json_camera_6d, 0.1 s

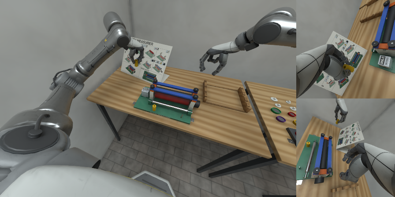R 303 -141 513, 0 68 73, -64 -56 52, 40, tips 14 23 134, 26 78 135, 7 79 135, -11 43 71. L -75 -235 641, -15 51 85, -82 41 -40, 12, tips 16 -36 134, 26 -65 135, 7 -64 135, -11 -47 60. Base. Camera 541, 0 -68 -73
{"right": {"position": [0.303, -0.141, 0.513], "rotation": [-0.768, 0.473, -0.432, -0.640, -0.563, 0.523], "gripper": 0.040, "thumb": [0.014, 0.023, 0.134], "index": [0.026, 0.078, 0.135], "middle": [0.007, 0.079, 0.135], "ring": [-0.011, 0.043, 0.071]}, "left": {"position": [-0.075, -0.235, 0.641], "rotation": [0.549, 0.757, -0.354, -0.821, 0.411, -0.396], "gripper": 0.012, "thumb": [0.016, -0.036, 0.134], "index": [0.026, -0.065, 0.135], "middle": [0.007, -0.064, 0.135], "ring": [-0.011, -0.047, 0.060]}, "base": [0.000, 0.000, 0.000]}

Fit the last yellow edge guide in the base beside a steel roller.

{"right": {"position": [0.303, -0.141, 0.513], "rotation": [-0.768, 0.473, -0.431, -0.640, -0.563, 0.523], "gripper": 0.040, "thumb": [0.013, 0.023, 0.134], "index": [0.026, 0.078, 0.135], "middle": [0.007, 0.079, 0.135], "ring": [-0.011, 0.043, 0.072]}, "left": {"position": [-0.036, -0.206, 0.614], "rotation": [0.450, 0.795, -0.406, -0.885, 0.336, -0.323], "gripper": 0.000, "thumb": [0.016, -0.051, 0.129], "index": [0.024, -0.056, 0.132], "middle": [0.006, -0.058, 0.132], "ring": [-0.011, -0.047, 0.060]}, "base": [0.000, 0.000, 0.000]}
